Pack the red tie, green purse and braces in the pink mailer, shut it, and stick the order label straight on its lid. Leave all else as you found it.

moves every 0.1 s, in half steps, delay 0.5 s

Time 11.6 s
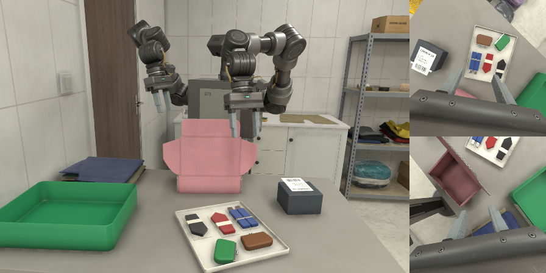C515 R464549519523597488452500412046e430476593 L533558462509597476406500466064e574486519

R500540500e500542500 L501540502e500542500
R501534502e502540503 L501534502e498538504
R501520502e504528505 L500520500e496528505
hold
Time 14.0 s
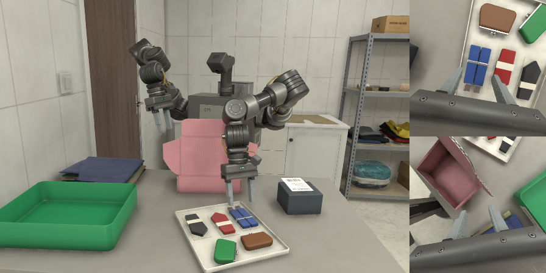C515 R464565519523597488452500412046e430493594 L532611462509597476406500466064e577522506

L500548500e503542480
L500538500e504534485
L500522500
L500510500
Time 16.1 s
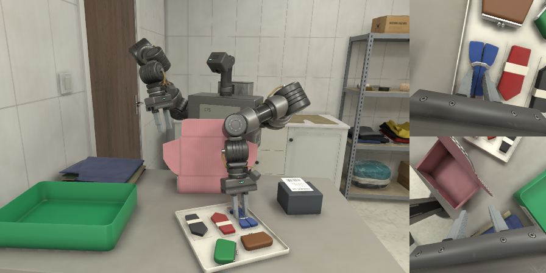C515 R464565519523597488452500412046e430493594 L532624462509597476406500466013e577532502

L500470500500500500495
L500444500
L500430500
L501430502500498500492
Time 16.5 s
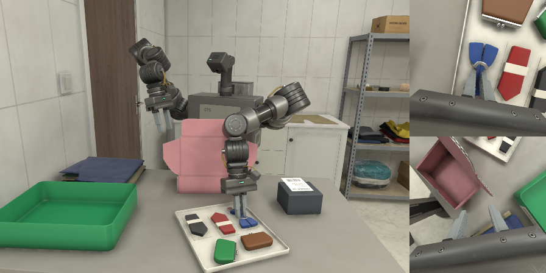C515 R464565519523597488452500412046e430493594 L532624462509597476406500466010e577532502

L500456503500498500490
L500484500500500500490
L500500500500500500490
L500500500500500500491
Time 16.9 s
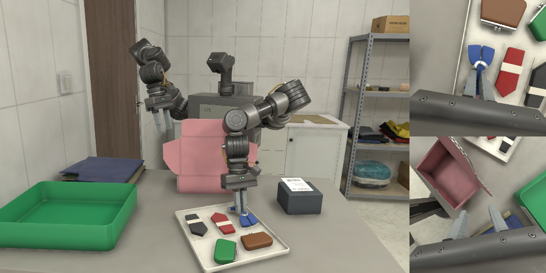C515 R464565519523597488452500412046e430493594 L532616462509597476406500466020e578526504

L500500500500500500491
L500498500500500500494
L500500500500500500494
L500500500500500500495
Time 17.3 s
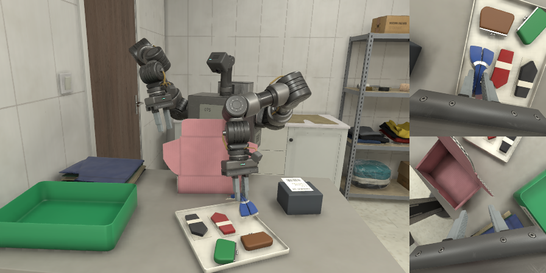C515 R464565519523597488452500412046e430493594 L532608462509597476406500466017e578523505

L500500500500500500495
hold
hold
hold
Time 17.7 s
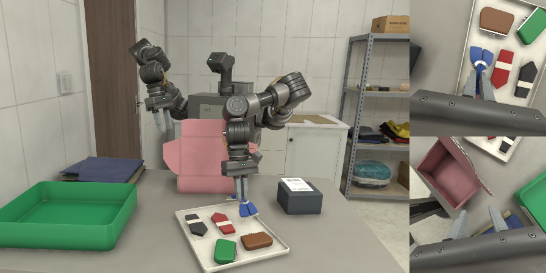C515 R464565519523597488452500412046e430493594 L532608462508597476406500466009e578523505

hold
hold
hold
hold
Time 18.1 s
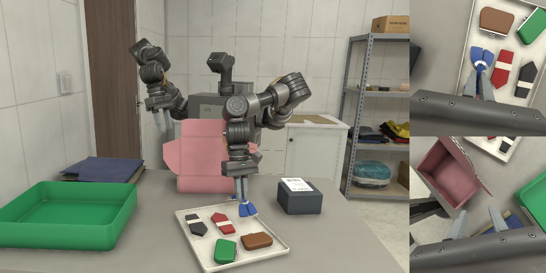C515 R464565519523597488452500412046e430493594 L532609462508597476406500466009e578524505

L520482518502510499500
L540462535503522500500
L561442554507534503500e596452527
L572430569508544501500
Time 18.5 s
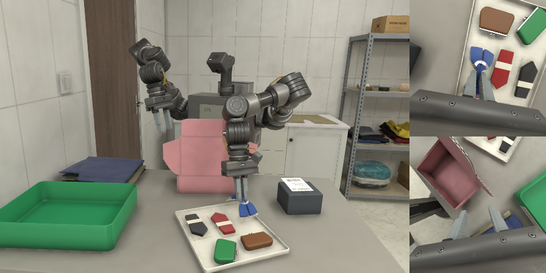C515 R464565519523597488452500412046e430493594 L532609462508597476406500466009e578524505

L573422578508554504500
L570420583508562504500
L564420585506566505500
L556418588504568505500
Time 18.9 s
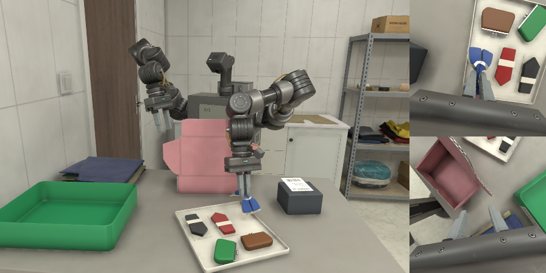C515 R464565519523597488452500412046e430493594 L537604466506597476403500476009e590518508

L543416594502570506500e598482568
L529416602500574507500e583486568
L507422609497574510500e565490559
L485432609495572511500e547492548
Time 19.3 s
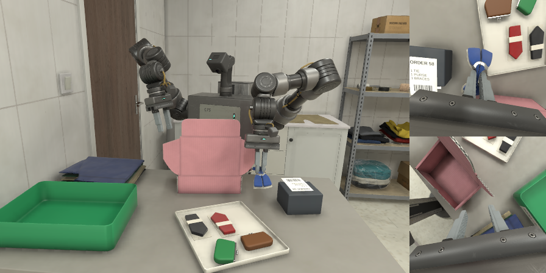C515 R464565519523597488452500412046e430493594 L552588483494598481401497516009e616510519

L458454599495566511500e519490526
L436478586493560510500
L420504567493554510500e473502473
L410526553491550511500e456508456
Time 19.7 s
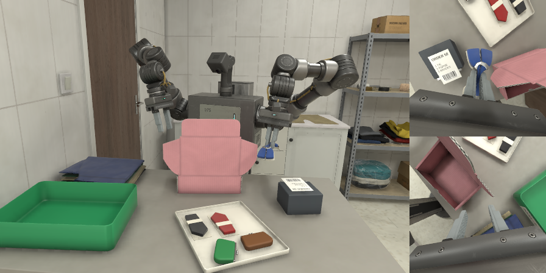C515 R464565519523597488452500412046e430493594 L560570503480597487422493563009e635508533

L402548538492548513500e440508447
L398566526491544511500
L398580516493534510500
L403594508494524509500
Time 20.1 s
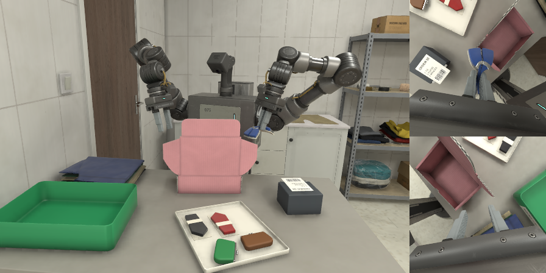C515 R464565519522597488452500412046e430493594 L551563522469595492459494591009e635506534

L411602500
L419610494e389542442
L430616489e397554446
L443618486e411568448
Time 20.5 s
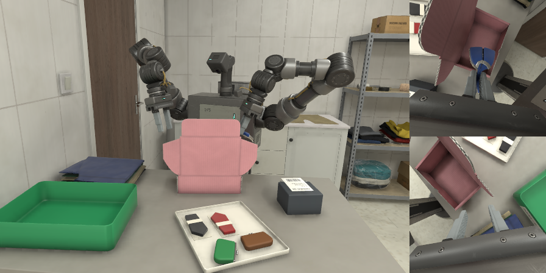C515 R464565519522597488452500412046e430493594 L531574529461592498491498600009e619508522

L463614490e432576453
L483602493e454574464
L496576498
L498546501500500500540
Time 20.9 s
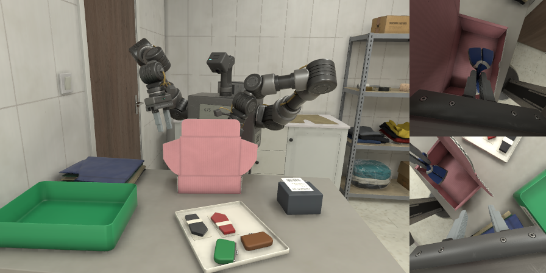C515 R464565519522597488452500412046e430493594 L513595529458591499498500600009e597516510

L500522503500500500540
L498508501500500500540
L500500500500500500537
hold
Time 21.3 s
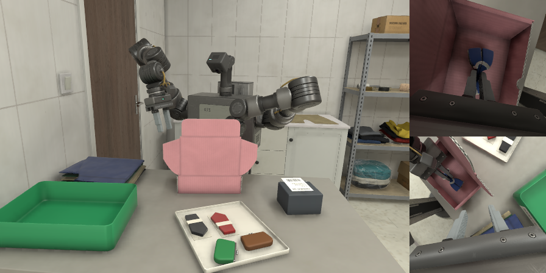C515 R464565519523597488452500412046e430493594 L507618527458591499498500600009e587531502

hold
hold
hold
hold
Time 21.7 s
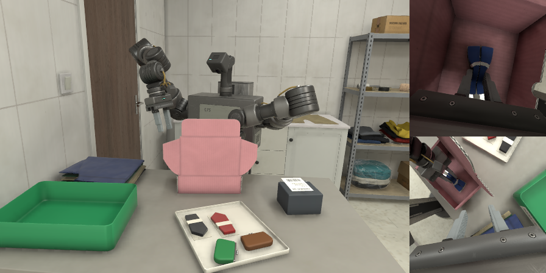C515 R464565519523597488452500412046e430493594 L507622527458591499498500600040e586533501

hold
L500470500
L500436500500498500500
L508406504503490498500
L517386507505480494500e532406548
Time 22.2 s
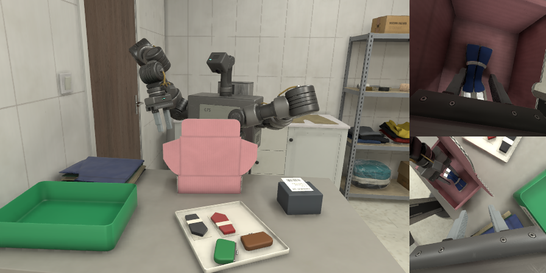C515 R464565519523597488452500412046e430493594 L507622527458591500498500600050e586533501

L526376509507472493500e540400560
L533378508509468491500e544412562
L538378502510466490500e550424563
L542380497510462490500e548432564
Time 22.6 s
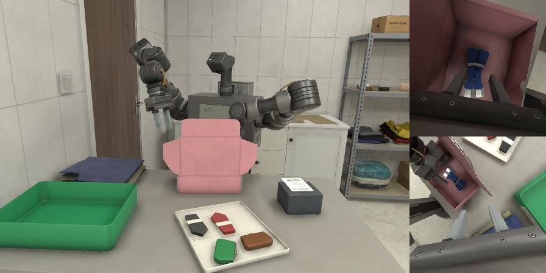C515 R464565519523597488452500412046e430493594 L507610527458591499495499600050e589525504

L543380488509458491500e546442563
L544384483507458490503e537450562
L545392470507458490500e526456557
L544404458507460490500e516462550
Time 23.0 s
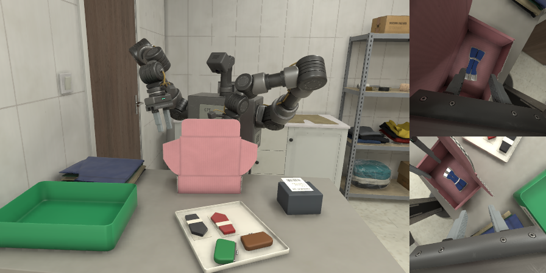C515 R464565519523597488452500412046e430493594 L514585528464593496473494596050e599506517

L542420442506460491500
L537442429504460492500
L529470413503460493500e477478519
L519498403503460493503e465482510
